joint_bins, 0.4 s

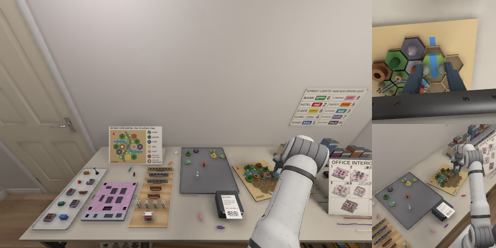R joints 42 55 69 0 56 35, 562 -456 80, 0 0 -100, -97 -23 0, 38. Torso joints 493. Base. Camera 14 150 770, 87 0 -50, 0 -100 0

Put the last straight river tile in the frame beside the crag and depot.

128 138 129 129 116 127 67 128 128 128 128
